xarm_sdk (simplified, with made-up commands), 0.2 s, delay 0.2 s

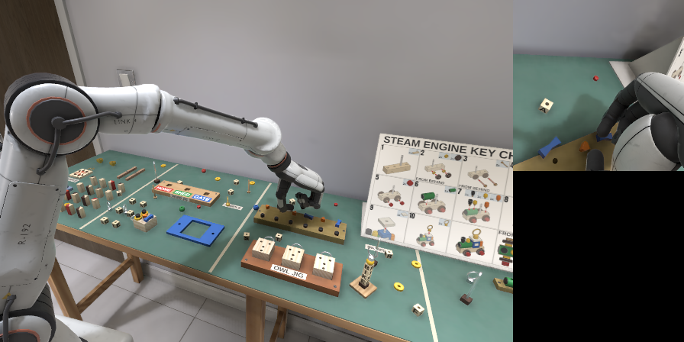R 580 -429 43, 0 0 -100, 53 -85 0, 9, tips 25 45 155, 25 88 156, 9 62 105, -14 57 94, -30 56 85. Camera -124 -455 530, 87 19 -45, 23 -97 2
arm.set_servo_cartesian([580.5, -429.3, 42.6, -179.9, 0.2, 31.7])
arm.set_gripper_position(57)
arm.move_thumb(24.6, 44.6, 155.0)
arm.move_index(25.1, 88.5, 156.4)
arm.move_middle(8.9, 61.7, 105.3)
arm.move_ring(-14.0, 57.0, 94.0)
arm.move_little(-30.0, 55.7, 84.8)

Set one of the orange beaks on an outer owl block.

arm.set_servo_cartesian([588.5, -424.5, 30.4, -179.9, 0.2, 31.7])
arm.set_gripper_position(55)
arm.move_thumb(24.7, 44.5, 155.0)
arm.move_index(25.1, 88.3, 156.5)
arm.move_middle(8.7, 61.5, 104.9)
arm.move_little(-29.8, 55.8, 84.1)
